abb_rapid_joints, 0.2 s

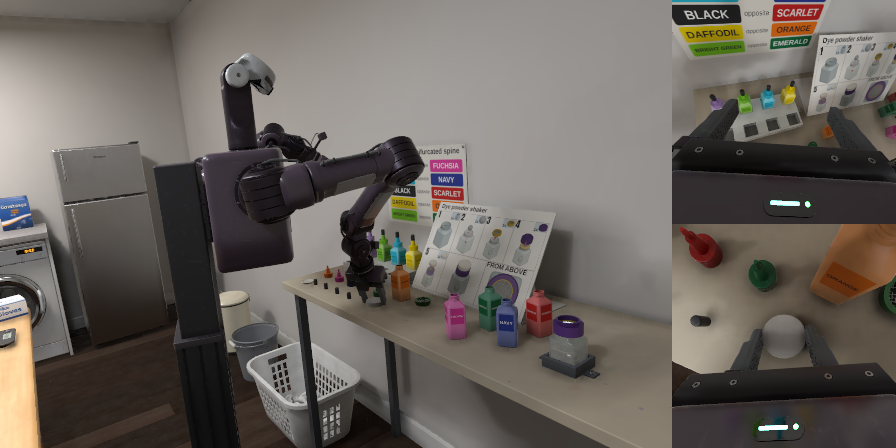R joints 99 -2 -124 104 -41 -21 -34, 393 118 18, 29 30 -91, 72 -70 0, 51. L joints 87 119 -52 144 -60 8 -53, 409 357 364, 79 -10 -61, -6 -99 9, 110. Torso joints 750. Base. Camera -37 -1143 509, 25 95 -18, 96 -27 -9
T_ROB_R: MoveAbsJ [98.6,-2.3,-123.9,104.1,-40.9,-20.7,-34.4], vmax, fine, tool0;
T_ROB_R: g_MoveTo 51.3;
T_ROB_L: MoveAbsJ [86.9,118.6,-51.6,143.6,-60.0,8.2,-53.0], vmax, fine, tool0;
T_ROB_L: g_MoveTo 110.0;
Set_torso [750.3];
Set_base [0.0,0.0,0.0];

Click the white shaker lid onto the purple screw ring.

T_ROB_R: MoveAbsJ [101.7,0.1,-121.2,107.3,-44.1,-19.3,-31.6], vmax, fine, tool0;
T_ROB_R: g_MoveTo 41.8;
T_ROB_L: MoveAbsJ [86.9,118.6,-51.5,143.6,-60.1,8.2,-52.9], vmax, fine, tool0;
Set_base [-0.1,0.0,0.0];
